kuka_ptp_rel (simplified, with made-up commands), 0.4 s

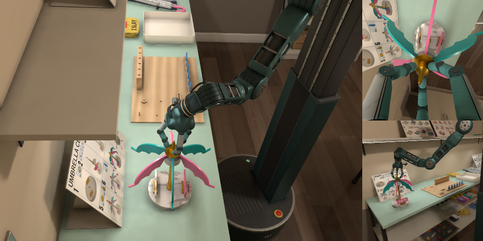R joints -28 39 80 -35 -90 -118, 601 216 280, 16 12 -98, -78 63 -5, 30, tips 0 -24 152, 20 11 152, -20 12 152. Torso joints 833. Base. Camera 881 903 1183, -27 -63 -72, -94 32 7

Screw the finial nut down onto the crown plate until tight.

PTP_REL {A1 8.01, A2 -1.48, A3 2.97, A4 31.59, A5 10.76, A6 -40.37}
GRIP(32.8)
SET_thumb({thumb_x 0.0, thumb_y 0.5, thumb_z 1.2})
SET_index({index_x 2.1, index_y 0.6, index_z 0.1})
SET_middle({middle_x -1.5, middle_y 1.4, middle_z -0.1})
